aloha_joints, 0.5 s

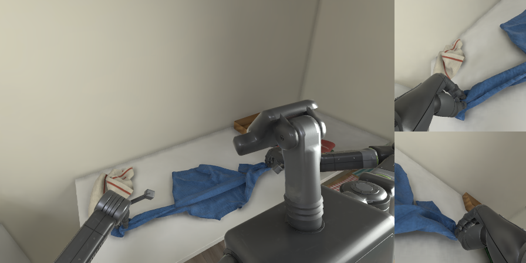R joints 92 86 -90 144 17 -67 85, 479 -314 27, 40 -6 -91, 90 -14 41, 0, tips 19 48 120, 20 60 126, 4 51 123, -13 52 122, -28 54 109. L joints 77 76 -57 127 59 -74 52, 496 315 24, 0 0 -100, -100 -3 0, 0, tips 15 -40 125, 22 -54 127, 5 -55 126, -13 -50 122, -28 -51 109. Torso joints 115. Base. Camera -71 296 675, 77 -37 -51, -46 -89 -5
[1.350, 1.331, -0.994, 2.210, 1.031, -1.295, 0.908, 0.00, 0.015, -0.040, 0.125, 0.022, -0.054, 0.127, 0.005, -0.055, 0.126, -0.013, -0.050, 0.122, -0.028, -0.051, 0.109, 1.611, 1.498, -1.563, 2.511, 0.301, -1.166, 1.483, 0.00, 0.019, 0.048, 0.120, 0.020, 0.060, 0.126, 0.004, 0.051, 0.123, -0.013, 0.052, 0.122, -0.028, 0.054, 0.109, 0.115, 0.000, 0.000, 0.000]

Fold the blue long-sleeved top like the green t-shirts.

[1.350, 1.331, -0.994, 2.210, 1.030, -1.295, 0.908, 0.40, 0.015, -0.020, 0.125, 0.021, -0.073, 0.125, 0.004, -0.074, 0.125, -0.012, -0.072, 0.121, -0.028, -0.074, 0.109, 1.611, 1.498, -1.563, 2.511, 0.301, -1.165, 1.483, 0.47, 0.014, 0.012, 0.125, 0.021, 0.072, 0.125, 0.004, 0.073, 0.126, -0.012, 0.073, 0.121, -0.027, 0.075, 0.109, 0.115, 0.000, 0.000, 0.000]
